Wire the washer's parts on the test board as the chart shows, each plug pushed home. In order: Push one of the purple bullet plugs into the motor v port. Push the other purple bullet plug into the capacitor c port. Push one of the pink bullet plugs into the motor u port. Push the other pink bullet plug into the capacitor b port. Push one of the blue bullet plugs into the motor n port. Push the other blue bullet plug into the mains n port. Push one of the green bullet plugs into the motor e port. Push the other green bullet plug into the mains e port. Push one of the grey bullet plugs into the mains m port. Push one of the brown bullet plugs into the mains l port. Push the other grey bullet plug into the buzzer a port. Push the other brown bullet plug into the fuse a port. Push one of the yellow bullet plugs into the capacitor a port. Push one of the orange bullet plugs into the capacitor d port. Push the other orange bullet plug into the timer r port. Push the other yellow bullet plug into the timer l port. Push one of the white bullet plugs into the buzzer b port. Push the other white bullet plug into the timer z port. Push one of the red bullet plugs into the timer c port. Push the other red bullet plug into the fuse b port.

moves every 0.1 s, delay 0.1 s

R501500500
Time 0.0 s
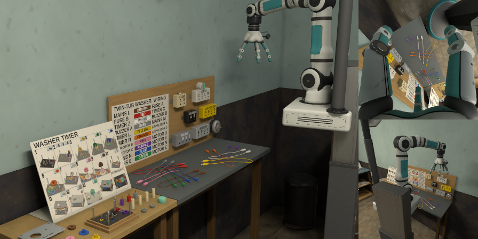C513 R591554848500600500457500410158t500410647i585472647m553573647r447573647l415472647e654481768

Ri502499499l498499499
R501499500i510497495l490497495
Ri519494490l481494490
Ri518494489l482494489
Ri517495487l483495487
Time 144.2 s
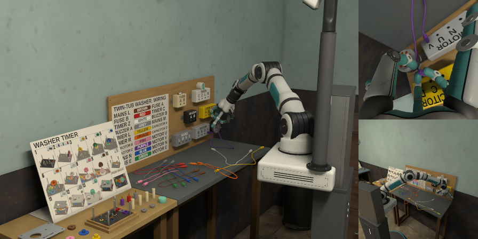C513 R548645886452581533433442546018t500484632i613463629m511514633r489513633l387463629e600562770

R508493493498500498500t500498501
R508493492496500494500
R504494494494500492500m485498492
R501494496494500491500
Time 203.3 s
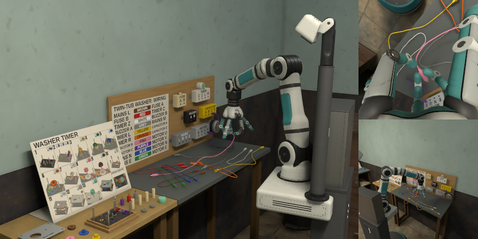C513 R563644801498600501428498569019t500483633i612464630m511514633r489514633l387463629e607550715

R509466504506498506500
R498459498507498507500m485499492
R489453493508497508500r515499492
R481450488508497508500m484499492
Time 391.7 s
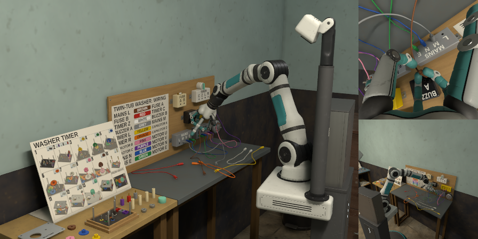C513 R519643833454582535431443544019t500483633i613464629m511514633r489515634l387463629e597557730

R491520474504501491500
R488522477504501491500m484498491r516498491
R486524480504501491500
R484526482503501492500
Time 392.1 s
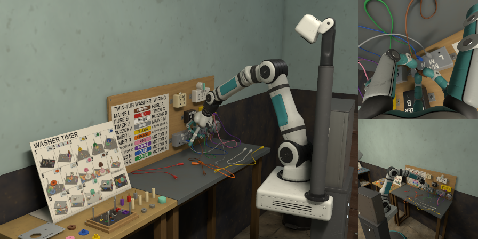C513 R515652822466585540424450542019t500483633i613464629m511514633r489515633l387463629e595555725

R484526485501501494500
R485525489500500496500
R487522494500500498500
R490518497r516497491
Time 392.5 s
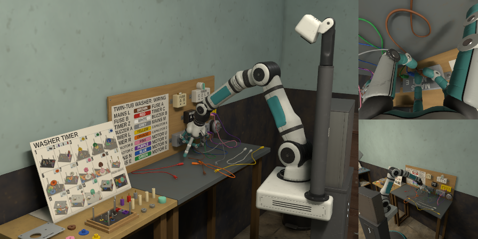C513 R508664817473587542421455541019t500483633i613464629m511514633r489515633l387463629e587558726

R495510499m483498491r517497491
R499503500500500500500
hold
Rt500500499r517497490
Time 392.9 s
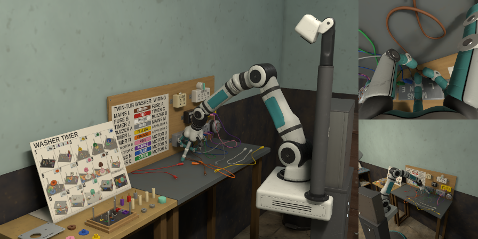C513 R506668816474587542421456542019t500483633i613464629m511514633r489515633l387463629e584560728

hold
hold
Rt500500501
R501498500r517496490
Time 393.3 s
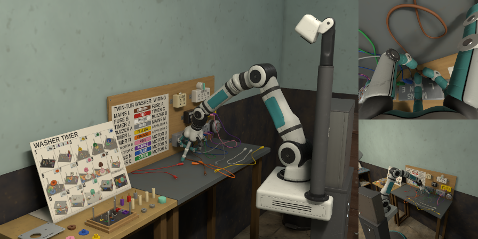C513 R506668816474587542421456542019t500483632i613464629m511514633r489515633l387463629e584560728

R498496501500501500500m482499491r518496490
R495495503500503500500
R494497504
R495498504499500501500r518496489
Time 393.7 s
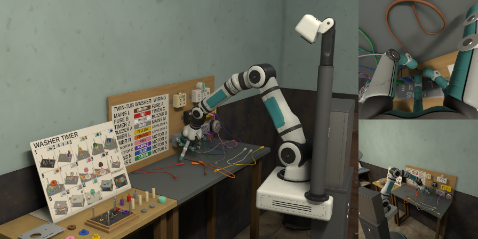C513 R504667817475587543422456544019t500483633i613464629m511514633r489515633l387463629e583561729

R495497503499499505500
R496497502498498510500
R496497501498498513500m482499491
R496497502498498513500
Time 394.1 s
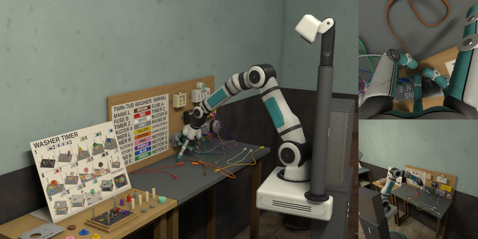C513 R502667818466585540425450544018t500483633i613464629m511513632r489513632l387463629e584561730

R497496503499498512500m482500491r519498490
R498495503500499508500m482501491
Rr519500491
Rm481503492r519501491
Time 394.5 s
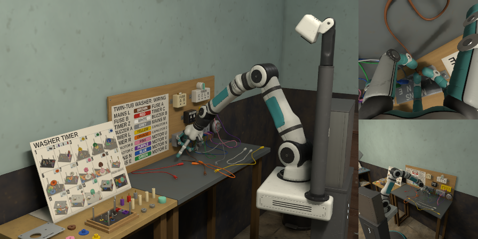C513 R501666818455581537432442544016t500483632i613464629m511511631r489511631l387463629e586560731

hold
R498496501501500502500m481504493r520502492
R496496502501500505500
R496496503501499508500m480505493r520503492
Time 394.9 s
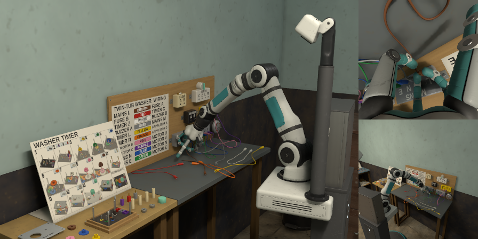C513 R501667818453580537433440544016t500483632i613464629m511511631r489511631l387463629e586560731

R496496503501499509500
R495495503502500509500r520504493
R494495504504500508500m480506493r520505493
R496496506505500506500m480506494r521507494
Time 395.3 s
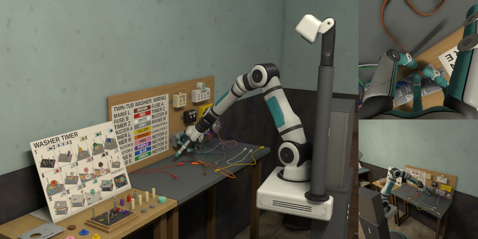C513 R499666819444574538440432543015t500483633i613464629m511511631r489510630l387463629e587560731

R496496506m479507494r520508495
R495496506m478508495r520509496
R496497504r521509495
R496497504m478508495
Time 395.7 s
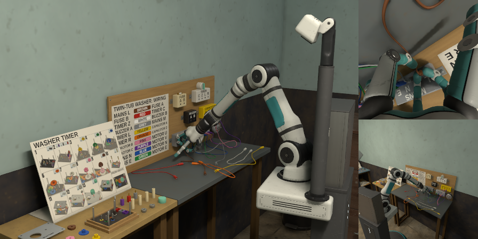C513 R499667820442571540442429540016t500483633i613464629m512512631r490510630l387463629e587561732

R495498504m477509495r521510496
Rr521511496
R496499504m477510495
Rr521513497
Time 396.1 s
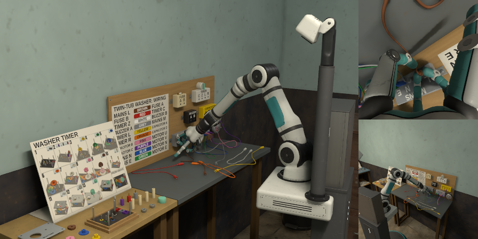C513 R499667820441570540442429540016t500483633i613464629m511512631r490510630l387463629e587561732

Rm476511495
Rm476511496r522514498
Rt500498500m477513496r521516498
R497499502t500494500m479517496r519520498
R498499501t500490500m482521497r516524498
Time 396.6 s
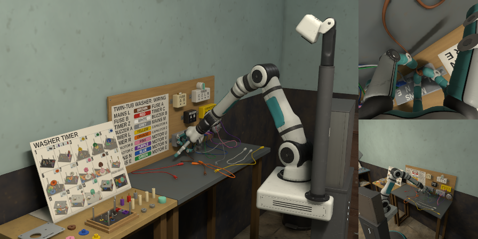C513 R499667820441570540442429540017t500482633i613464629m511512631r490511631l387463629e587561732

R499500501t500486499m485524496r513527497
R499499501t500492500m486523497r512525498
R499497501t500498500m487520497r512522497
R500495501m487519498r513519498
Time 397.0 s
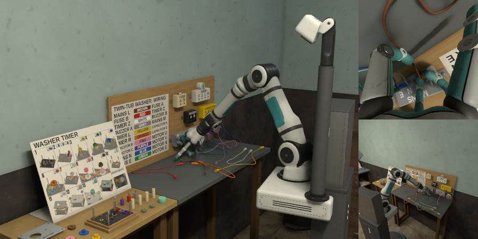C513 R500669819442571540442429541040t500469632i613464629m511523630r488525631l387463629e587561732

R500495501r511516498
R499495501t500501501m488514499r510513499
R499494501m489512500r510510499
R500494501r510508499
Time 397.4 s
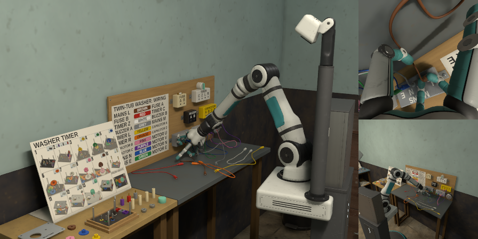C513 R501670818442571540442429540047t500471632i613464629m511530630r487532632l387463629e587560732

R501493500m490510500r510507499
R504492498t500501500m500503501r502502500
R508488493t500501499i498500502m505496500r497495499l501500501
R513485489500500499500t500501499i497501503m506494499r496492498l502501502
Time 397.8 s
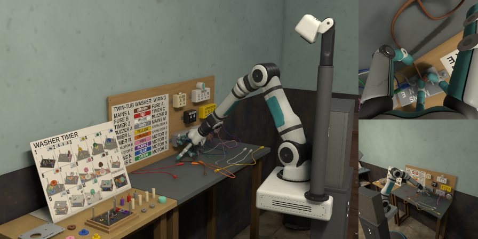C513 R502669817442571540442429540050t500472633i613464629m512532633r487534634l387463629e588560731

R514486486498498497500m505493499r495493499l503501503
R511486488497497497500t500501500r498496500
R510486489497496496500t500500501i502499498m500497500r500497500l498499499
R512484488496494494500t500501500i502499498m500499500r500499500
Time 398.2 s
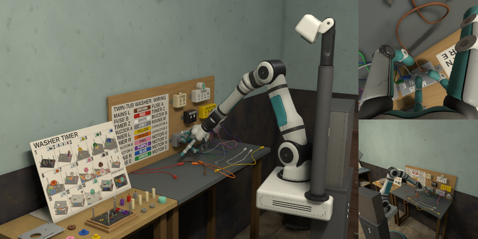C513 R507662812443573537439432540043t500473632i611464631m518525632r482526632l390464631e594555724

R515480485495491491500i500500499l500500499
R518478483494488489500t500499500i501500499m499498500r501498500l500500499
R521481483494486489500t500499500i501500500m500499500r500499500l499500499
R524489484496484491500i500500501l498499498
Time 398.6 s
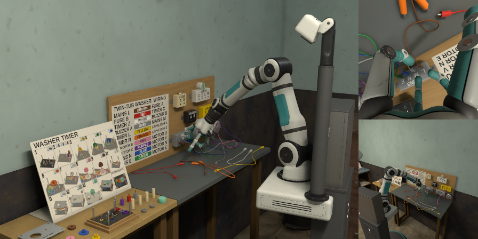C513 R513655806448582525427442536042t500473632i611464630m518524632r482525632l391464632e599553720

R525496484497480492500i497501502l498499498
R523501486498474491500t500501500i498500501
R520503490499470490500i499500501
R516504493499468489500l498500498
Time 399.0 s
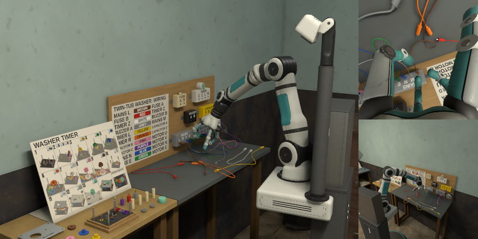C513 R523653799455589507412454513041t500473632i610464631m517523632r482524632l391464633e602552718

R514505493500467489500t500498500i502499498m499499500r501499500l496499496
R513505494502467490500t500499500l496499496
R512505494503468490500l496499496
R511505494505468490500i504499496
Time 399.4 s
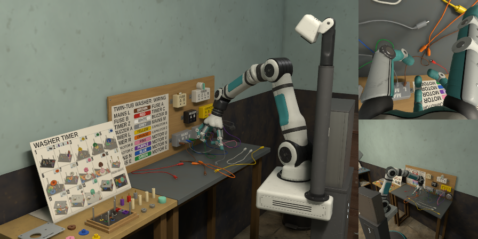C513 R530655796471595490410469468041t500472632i610464631m517523632r483523632l392465633e599554724

R510506494506468491500i504499496
R510507494507468492500
R510508495508468493500
R510508494509468494500
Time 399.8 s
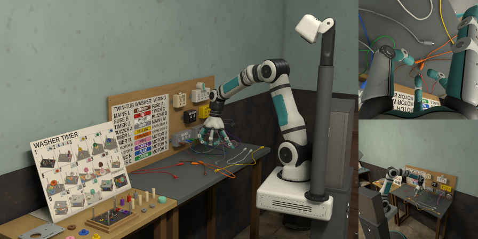C513 R535658793489599489433485427040t500472632i610464631m517522632r483523632l392465633e596555725

R510509494509469495500
R509510495509471496500
R508512496508475497500
R506514497507480498500
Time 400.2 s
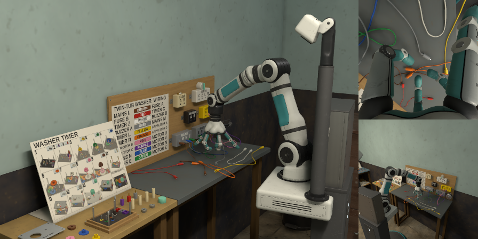C513 R540664791500600501478501402040t500472632i610464631m517522632r483523632l392465633e597553720

R505513498505486499500
R503507499502493500500
hold
hold
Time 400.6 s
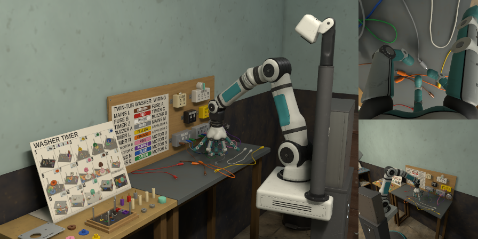C513 R541668791501600507496507400040t500472632i610464631m517522632r483523632l392465633e597553720

R501508501500504501500
R501518502500506501500
R501522502500506500500
R500521502500504500500
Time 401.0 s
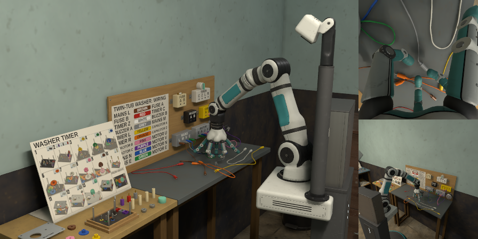C513 R541673792501600507490507401040t500472632i610464631m517522632r483523632l392465633e595554723

R500516500
R501511499
R501506500
R501504500
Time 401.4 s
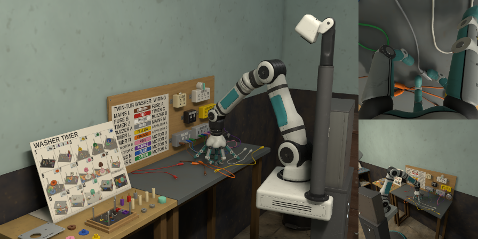C513 R541679792501600507488507401040t500472632i610464631m517522632r483523632l392465633e593556725

hold
Rt500501500i502499498m499499500r501499500l495498495
Rt500505500m497497501r503496501
Rt500508500m495494501r505494501l496498496
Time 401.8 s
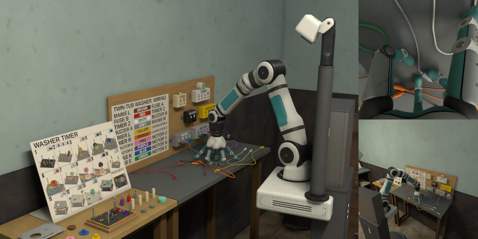C513 R541680792501600507488507401038t500473632i610464632m516522632r484522632l391465633e592556725

Rt500504500m494493501r506492501
Rt500504500m497496500r503496500
Rt500504500m497497500r499502500
Rt500502500m499500500r501501500
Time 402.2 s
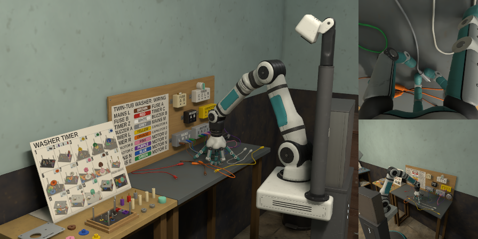C513 R541680792501600507488507401024t500479632i611464631m512516633r488515633l390464632e592556725

Rt500500499i501500499m497498499r503498499l498500498
Rt500502498i499501501m496496498r505495498l500501500
Rt500504497i495502504m496495497r506495497l504502503
Ri494502505m496496497r505496497l505502504
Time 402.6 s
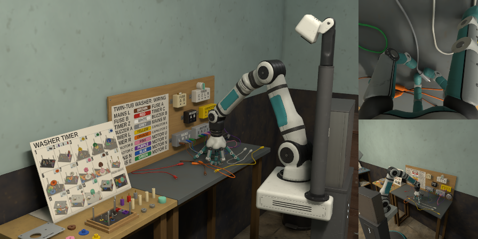C513 R541680792501600507488507401021t500482632i609464632m512514632r487514632l391465633e592556725

Ri495502504m495497497l506502505
Rt500502499i496501503r505497498l506502505
R502499499i496501503r505498498
R502497499l506501504
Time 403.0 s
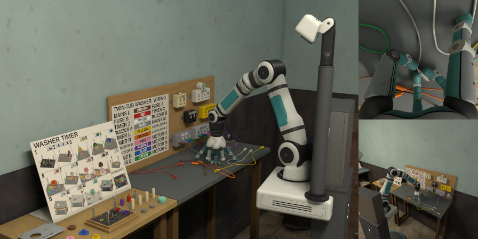C513 R541680792500600507488507401016t500485630i603466638m512512632r488511631l394466636e593556725

R501492499t500498503i514496487m498502501r501503501l492497492
R501486500t500497504i513496488m497502501r502504502l489496490
R501480500i510497491m497502501r502504502l490497491
R501477500500501500500t500499501i503499498m496501500r503503501l496499497
